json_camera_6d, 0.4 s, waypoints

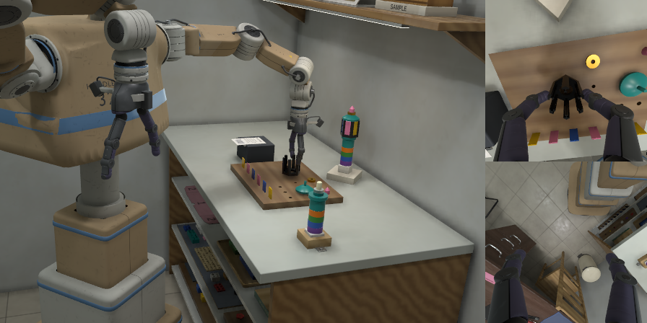R -203 -4 1017, -5 94 34, 44 -28 85, 126, tips 0 -74 146, 0 74 147. L 182 -14 1892, -4 94 33, 20 34 -92, 50, tips 0 33 146, 0 -34 146. Base. Camera 701, 5 -94 -34
{"right": {"position": [-0.203, -0.004, 1.017], "rotation": [-0.894, -0.191, 0.405, 0.445, -0.280, 0.851], "gripper": 0.126, "thumb": [0.000, -0.074, 0.146], "index": [0.000, 0.074, 0.147]}, "left": {"position": [0.182, -0.014, 1.892], "rotation": [0.978, -0.027, 0.205, 0.202, 0.336, -0.920], "gripper": 0.050, "thumb": [0.000, 0.033, 0.146], "index": [0.000, -0.034, 0.146]}, "base": [0.000, 0.000, 0.000]}

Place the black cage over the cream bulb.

{"right": {"position": [-0.203, -0.004, 1.017], "rotation": [-0.894, -0.191, 0.405, 0.445, -0.282, 0.850], "gripper": 0.126, "thumb": [0.000, -0.074, 0.146], "index": [0.000, 0.074, 0.147]}, "left": {"position": [0.176, -0.024, 1.823], "rotation": [0.974, -0.035, 0.226, 0.224, 0.335, -0.915], "gripper": 0.035, "thumb": [0.000, 0.014, 0.141], "index": [0.000, -0.006, 0.138]}, "base": [0.000, 0.000, 0.000]}
